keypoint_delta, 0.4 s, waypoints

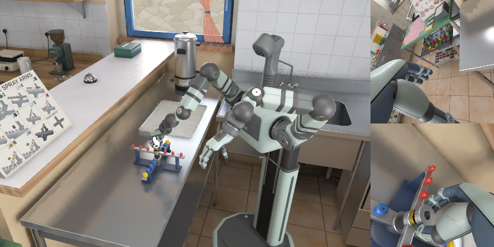R -146 878 1336, 2 100 1, -83 1 56, 29, tips 14 19 104, 21 61 105, 5 60 105, -8 34 47. L 102 651 903, 0 100 0, 90 0 43, 81, tips 13 10 103, 18 -89 104, 3 -89 105, -11 -90 102. Base. Camera 1005, 0 49 87, 100 0 0

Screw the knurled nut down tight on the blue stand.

R500501498513499545487500456t500497500i500504500m500505500r500500500 L500500501500500499500500499 B500500500
